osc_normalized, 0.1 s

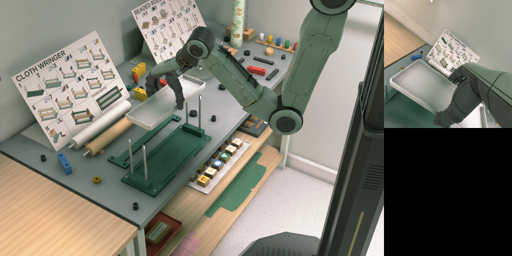R 526 -12 260, -1 0 -100, 92 -40 0, 96, tips 20 0 149, 27 114 150, 5 114 150, -16 114 145. Base. Camera 171 1189 1119, 17 -77 -62, -98 -22 0

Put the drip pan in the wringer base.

[0.002, 0.017, -0.147, 0.002, 0.000, 0.021, -0.41, 0.000, 0.000, 0.000, 0.000, 0.000, 0.000, 0.000, 0.000, 0.000, 0.000, 0.000, 0.000, 0.000, 0.000, 0.000]
